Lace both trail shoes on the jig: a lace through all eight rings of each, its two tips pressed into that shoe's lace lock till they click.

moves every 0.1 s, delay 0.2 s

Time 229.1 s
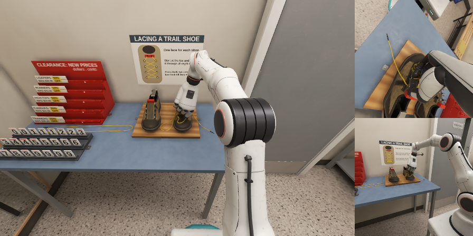C540 R512623423483579560480557420004t524548654i525585657m509562602r486557593l470556585e535553309

R495488493t500501500
R494491495t500501500
R496494497i500499500
R499497498
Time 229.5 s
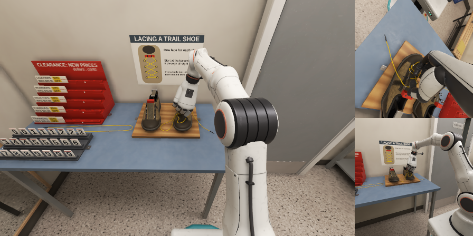C540 R511619421483578560480557420004t524548655i525586657m509561605r486557594l470556585e535551307

hold
hold
hold
R512503500504490506500
R522507501509481512500
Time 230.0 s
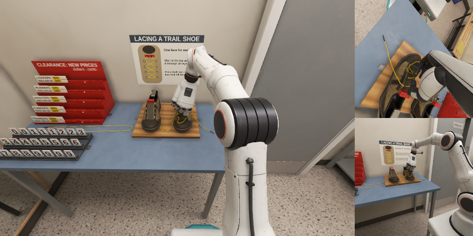C540 R510619420483579560480557420003t524548655i525585657m509561605r486557594l470556585e535551307

R525508502510480513500
R520508504509482511500
R511509507505489506500
R502510508
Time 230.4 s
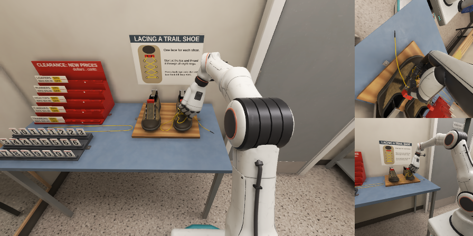C540 R516621422457567560491563423003t524548655i525585657m509561605r486557594l470556585e542550305

R498505505500500500500
hold
hold
hold
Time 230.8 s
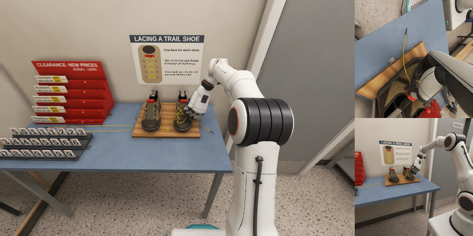C540 R517625424450564559494565424003t524548655i525585657m509561605r486557594l470556585e542552308

hold
R500501498t500504500i501495500
R500502496
Rt500504500i501494500
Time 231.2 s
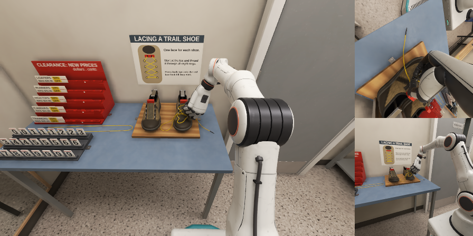C540 R517625424451564559494565424002t524549655i525584657m509561605r486557594l470556585e542552307

Rt500503500i500494500
Rt500503500i500494500
Rt500503500i501494499
Rt500504500i501494499
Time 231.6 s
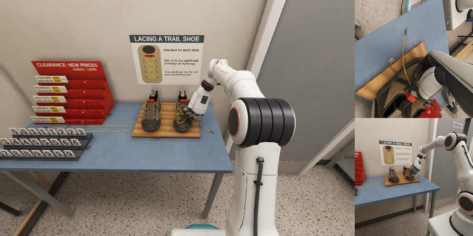C540 R517625424451564559494565424000t524554655i526577657m509561605r486557594l470556585e542551307

R501499499t500504500
Rt500501499i500498499
Rt501504497i501496496m500500498r500500498l500500498
Ri501496497m500500495r500500496l501500496
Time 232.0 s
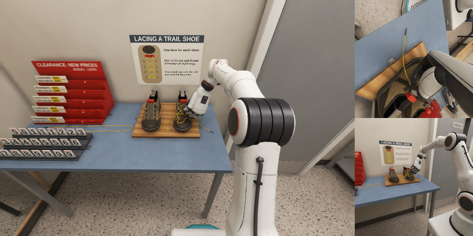C540 R517625424451564559494565424000t524556655i527573658m509561605r486557594l470556585e542551307

Rr500500496
R502499499501500499500m500500496r500501496l501501497
R507498500504500491500l500501498
R511497502506500482500
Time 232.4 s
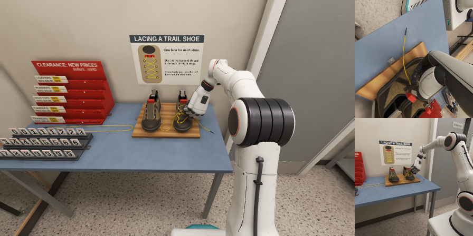C540 R517625424451564559494565425000t524556654i527573657m509562600r486557589l470556581e542551307

R512497502506500480500
R511497502505500482500
R506498501503500490500
hold
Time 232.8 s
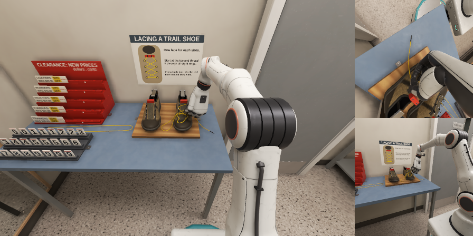C540 R523625425469569565513571430000t525556654i527573657m509562599r486558588l470557579e539549303

R501499499500500499500
hold
hold
R504498488495511502500
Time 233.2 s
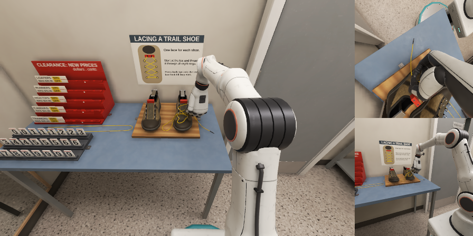C540 R524625426471570565515571431000t525556654i527573657m509562599r486558588l470557579e538548302

R509496476490523504500
R512494468486530506500
R514495465483533507500
R516498465483531506500
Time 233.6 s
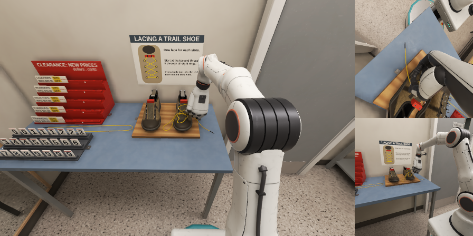C540 R528624417486577563489562422000t525556654i527573657m509562599r486558588l470557579e539547300

R518504466483527506500
R519511466484521505500
R521516466485516505500
R523519466485513505500
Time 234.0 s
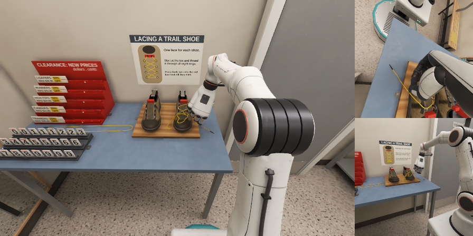C540 R536626401501589545452540422000t525556654i527573657m509562599r486558588l470557579e542546298

R524522465485512505500
R524522466485511504500
R525521467484509503500
R525519472485506502500
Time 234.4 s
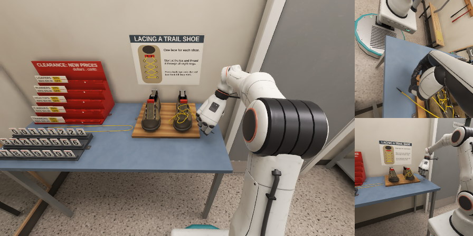C540 R546636385501597525435519426000t525556654i527573657m509562599r486558588l470557579e547546297

R525518476485503501500
R519516482487501500500
R512515489491500500500
R502516498495499499500
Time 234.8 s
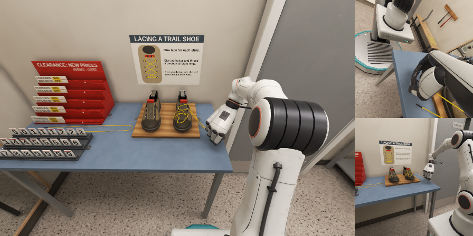C540 R556644374499600504431503428000t525556654i527573657m509562599r486558588l470557579e551549303

R496516504
R495509503
R499502500500500500500
hold
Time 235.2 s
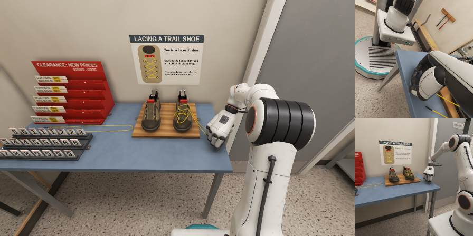C540 R556650374500600500431500427000t525556654i527572656m509562599r486558588l470557579e552552307

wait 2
Rt500502500i500498500
Rt500501500i500499500
Rt500499500i500501500
Rt500498500i500502500
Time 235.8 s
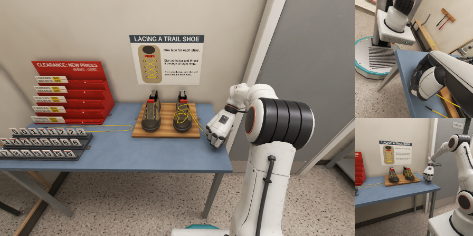C540 R556650374500600499431500428000t525556654i527572656m509562599r486558588l470557579e552552307

Rt500497500i500503500
Rt500496500i499504501
Rt500490502i498513502m500500503r500500502l500499502
Rt500489502i498515502r500500503l500500502
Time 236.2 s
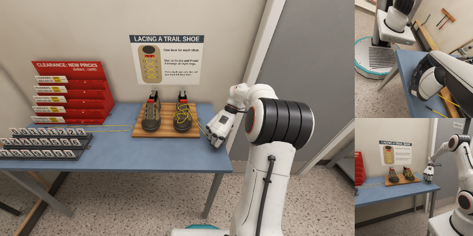C540 R556650374500600499431500427000t525555653i527574655m509562599r486558588l470557579e552552307

Rt500489502i498514502m500500503l500500502
Rt500492501i498509501m499500503r500500503l500500502
R498499501i498506502m499500503r500500503l500500502
R495494504t500503501i499503501m500500503r500499503l501499503
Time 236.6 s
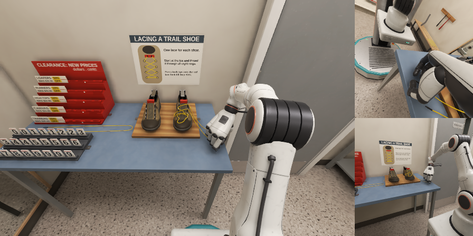C540 R556650374500600499431500428008t525545654i526587655m509562602r486558590l469556582e552552307

R490491508t500509499i500497499m500501500r500499500l501499501
R486492513t500513497i501492497m500500496r500500496l501500497
R487495512t501511496i502490496
R493497505t500498501i500498501m500500503r500500502l500500502
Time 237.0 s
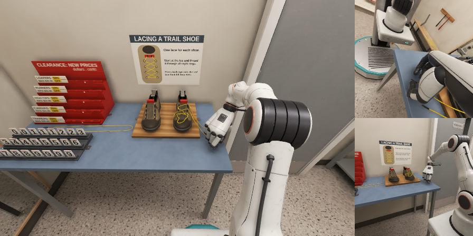C540 R552648377500600499431500427006t525548654i525589656m509562604r486557593l470555584e551554309

Rt500494502m500500504l500500503
R501499499t500498501i500498501m500501500r499501500l500500499
Rt500499500i500499500m500501501r500500501l501500500
Rt500499501i500500501r500500501l501500501
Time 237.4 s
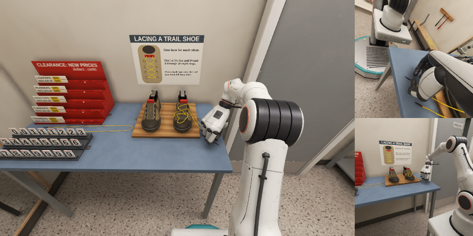C540 R550647379500600499431500427003t525549654i525586656m509561604r486557593l470556584e550554310

Rt499498501
Rm500500501l500500501
R500499499
hold
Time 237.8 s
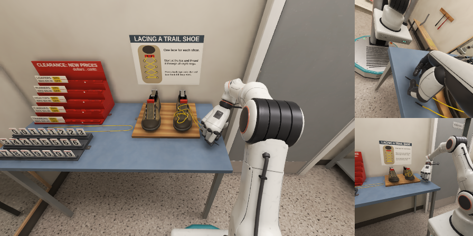C540 R550647379500600499431500427003t525549654i525585657m509562605r486557594l470556584e550554310

hold
hold
hold
hold
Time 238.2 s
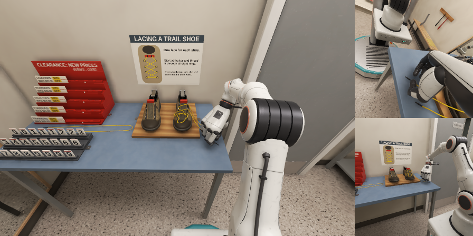C540 R550647379500600499431500427003t524549654i525585657m509562605r486557594l470556585e550554310

hold
hold
hold
hold
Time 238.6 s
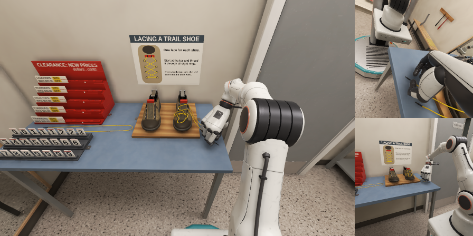C540 R550647379500600499431500427003t524549654i525585657m509562605r486557594l470556585e550554310

hold
hold
hold
hold
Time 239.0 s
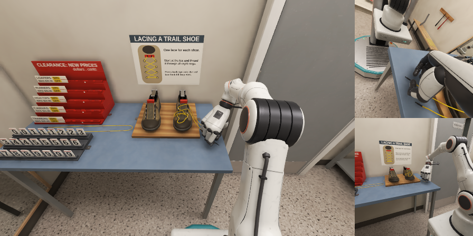C540 R550647379500600499431500427003t524549654i525585657m509562605r486557594l470556585e550554310

hold
hold
hold
hold
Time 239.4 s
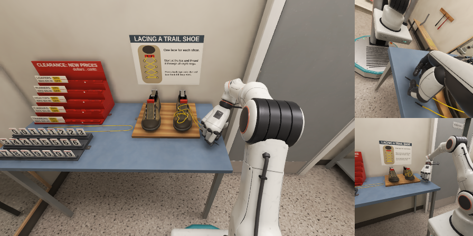C540 R550647379500600499431500427003t524549654i525585657m509562605r486557594l470556585e550554310

hold
hold
hold
R502502500500501500500
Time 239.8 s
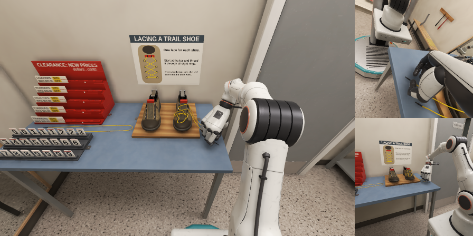C540 R550647379500600499431500427003t524549654i525585657m509562605r486557594l470556585e550554310

R503505501500502500500
R502508501
R500509500
R500505499
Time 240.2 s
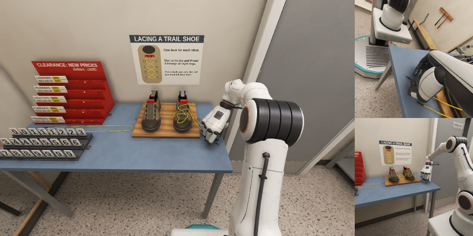C540 R551649380500600499430499429003t524549654i525585657m509562605r486557594l470556585e551555311

R501503499
hold
Ri499501501
hold
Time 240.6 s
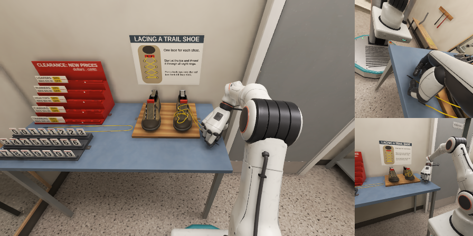C540 R550650380500600499430499429003t524549654i526584656m509562605r486557594l470556585e551555311

Ri499501502
hold
Rt501499501
hold
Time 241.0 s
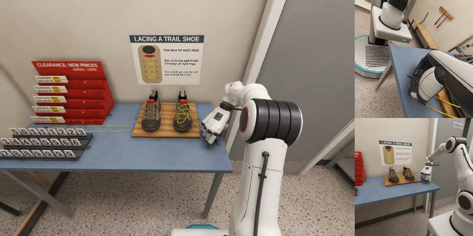C540 R551650380500600499430499429003t524549654i525584656m509562605r486557594l470556585e551555311

hold
hold
Ri499502502
Ri499502503
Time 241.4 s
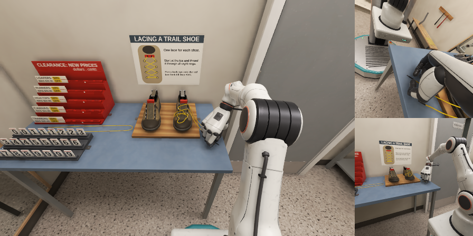C540 R551650380500600499430499429003t524549654i525584656m509562605r486557594l470556585e551555311

hold
Rt500499501
hold
Ri499503503
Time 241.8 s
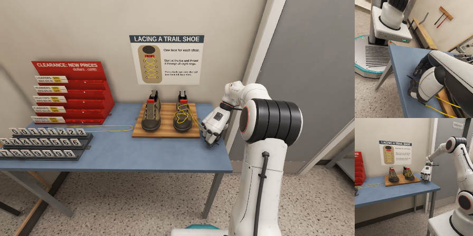C540 R551650380500600499430499429003t525548655i525584656m509562605r486557594l470556585e551555311

hold
hold
hold
hold
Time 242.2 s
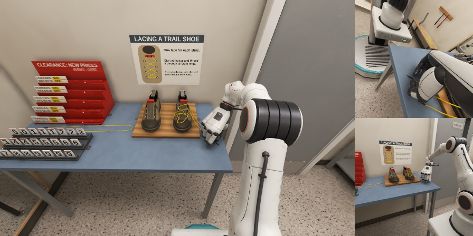C540 R551650380500600499430499429003t525548655i525584656m509562605r486557594l470556585e551555311

hold
Ri499504503
hold
hold
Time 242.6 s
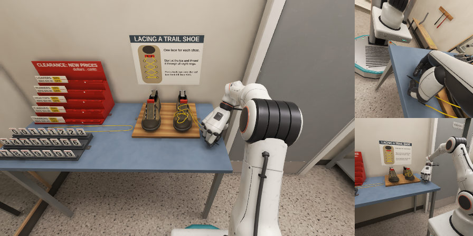C540 R551650380500600499430499429003t525548655i525584656m509562605r486557594l470556585e551555311

Rt500502500i500500502
Rt500505500i500496501
hold
Rt500504500i501495501
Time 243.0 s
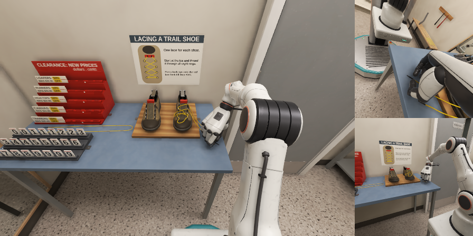C540 R551650380500600499430499429002t525549655i526584656m509562605r486557594l470556585e551555311

Rt500503500i501496501
Ri500496501
Rt500503500i500496501
Rt500503500i500497501
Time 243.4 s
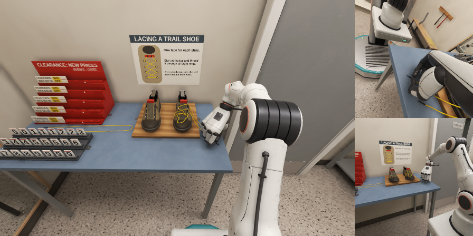C540 R551650380500600499430499429000t525555654i527578656m509562605r486557594l470556585e551555311

Rt500504500
Rt500499500i500501501
Rt501506497i501494498m500500498r500500498l500500498
Rt502513493i502487493m500499495r500500496l501500496
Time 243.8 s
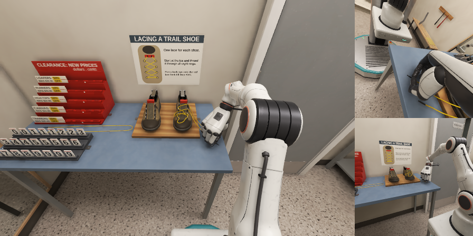C540 R551650380500600499430500429000t525557655i527575656m509562605r486557594l470556585e551555311

R501502499t502519489i503482489r500500496
Rm500500495r500500496l501501496
Rt503519490m500500495r500500496l501501496
Rr500500496
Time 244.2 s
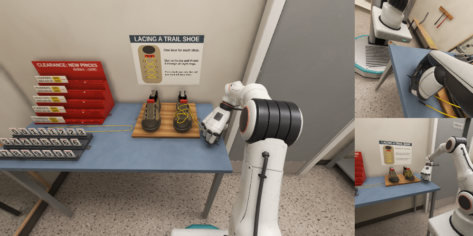C540 R550650380500600499430500429000t525557654i527575656m509561601r486557590l470556581e551555311

Rm500500496r500501496l500501497
Rm500500496r499501496l500501497
hold
Rm500501496r499501497l500501497
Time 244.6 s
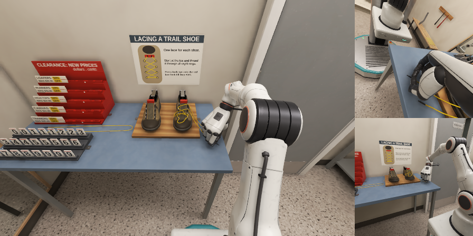C540 R550650380500600499430499429000t525557654i528575656m509562595r486557585l470557576e551555311

hold
R501499499m500501497r500502498l500501498
R501495499m500502498r500502498l500501499
R502489497
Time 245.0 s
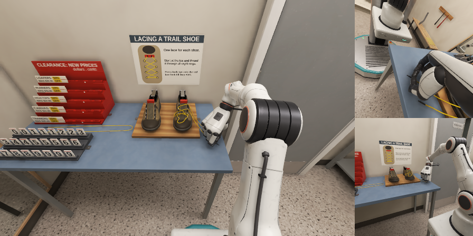C540 R550650380500600499430499429000t525557654i528575656m509563590r486558581l469559573e551555311

R504485496t502519489r499502499
R503489496
R501496498
hold
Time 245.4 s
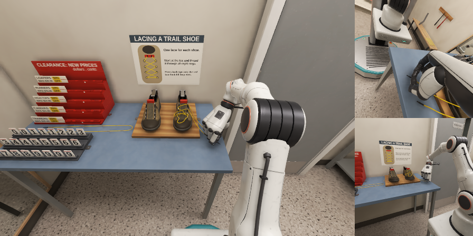C540 R552646379500600500430500429000t525557654i528575656m509564589r485561580l469560572e551554309

hold
hold
R509488490506500500500
R518477480513500500500
